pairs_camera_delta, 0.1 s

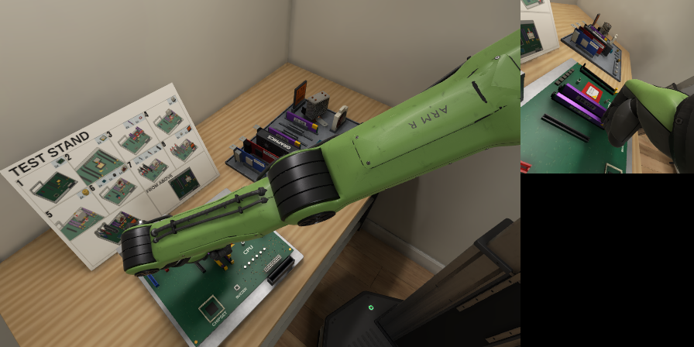R -107 187 690, 8 65 75, 74 -55 39, 0, tips 21 44 80, 18 45 123, 7 43 74, -10 40 67. Base. Camera 730, 0 -63 -78

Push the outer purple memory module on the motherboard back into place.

position x=+1 y=-8 z=-9 rotation rx=+0.5 ry=-0.3 rz=-1.1 thumb thumb_x=+0 thumb_y=+1 thumb_z=+1 index index_x=-1 index_y=+2 index_z=+1 middle middle_x=+0 middle_y=+0 middle_z=+0 ring ring_x=+0 ring_y=+0 ring_z=+0
